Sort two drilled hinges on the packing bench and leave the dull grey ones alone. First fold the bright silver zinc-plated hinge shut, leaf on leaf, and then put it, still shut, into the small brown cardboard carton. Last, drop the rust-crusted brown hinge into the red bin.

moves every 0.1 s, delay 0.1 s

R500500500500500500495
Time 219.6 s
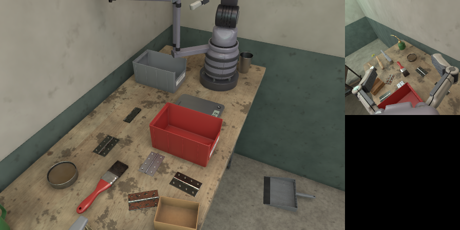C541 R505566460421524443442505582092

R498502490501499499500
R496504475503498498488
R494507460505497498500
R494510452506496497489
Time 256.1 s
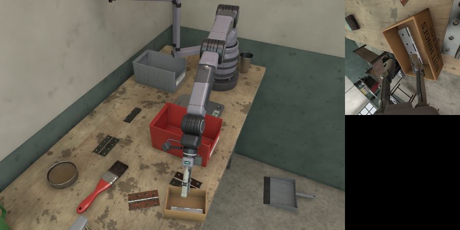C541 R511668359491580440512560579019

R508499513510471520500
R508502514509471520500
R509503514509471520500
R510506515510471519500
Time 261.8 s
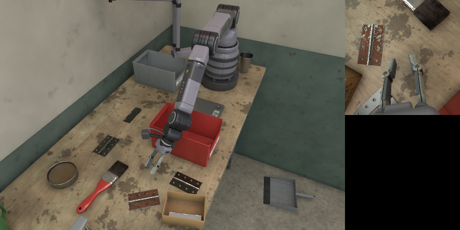C541 R481675384446581475457499590024

hold
hold
hold
R501501493499494500500
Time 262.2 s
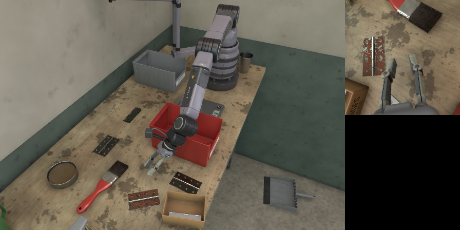C541 R481675383441578478465500594024

R502501486499487500503
R503500482498482501500
R504499481497479502504
R505498479497478504500
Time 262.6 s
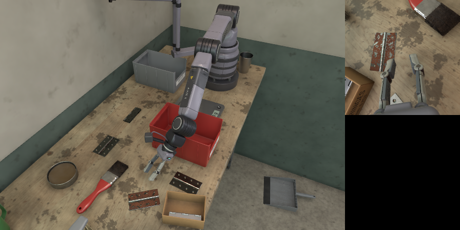C541 R482675376447576462444502583028

R506498479497477504500
R507499480497478504500
R506500482496481504500
R505505484496485504500
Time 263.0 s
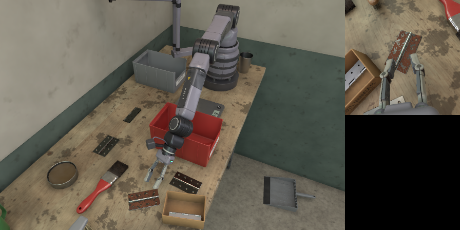C541 R485675367457571444421501561028

R502511488498490503503
R499519492499495502500
R497523495
R498520498
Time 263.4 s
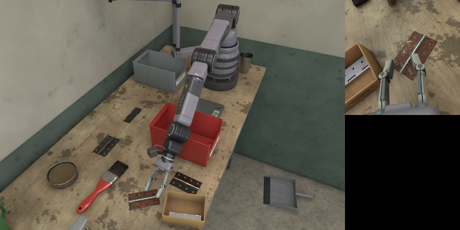C541 R485682364461568438416500554031

R500512499
hold
hold
hold
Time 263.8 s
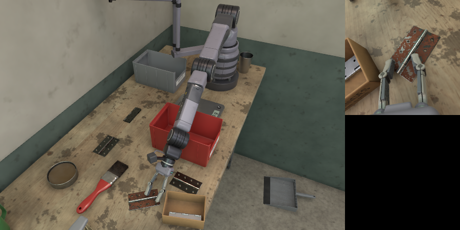C541 R485685363461568438416500554031

R497501504501500499500
R494500508502500498500
R491500514504501497500
R490500518506503496500
R490500521507503496500
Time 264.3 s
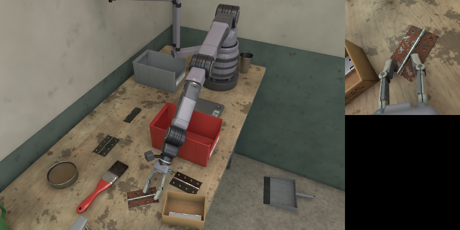C541 R482685367462572441416500554031

R490500522507503495500
R491500522507503495500
R492500521507503495500
R494500518506503495500
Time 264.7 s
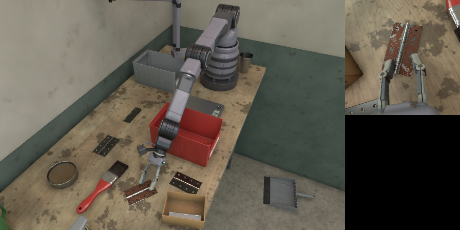C541 R478685376465580451419500558031

R496500514505503496500
R499500507
hold
R500500500
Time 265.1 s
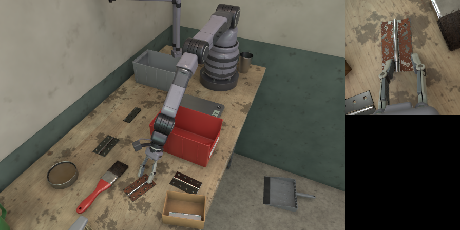C541 R477684381467584457420500561031

hold
R500499499500500500490
R499496494497503502490
R498493489495506505500
R496494485493508507500
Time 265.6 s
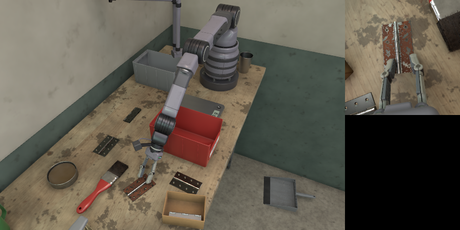C541 R476683379463581455423500564021

R494498484492509507500
R493504487493508506500
R494507491495506504500
R497506495
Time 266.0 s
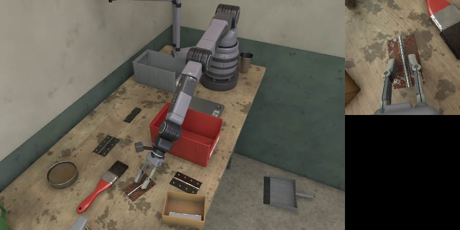C541 R474684373451573453431500572021

R499504498
hold
hold
R500502501500500500478
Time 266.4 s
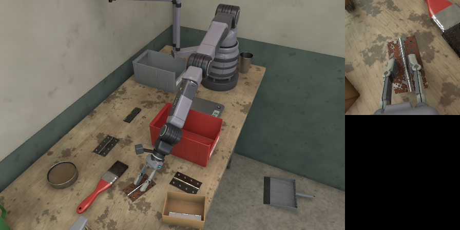C541 R473685373450573452431500573021

hold
hold
hold
hold
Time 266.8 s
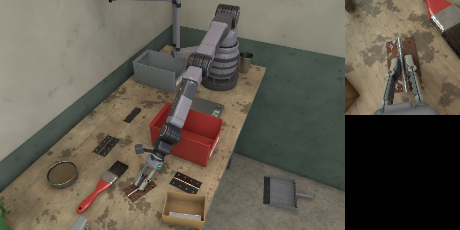C541 R474685373450572452431500573006

hold
hold
hold
R500491501
R501480501501501500500
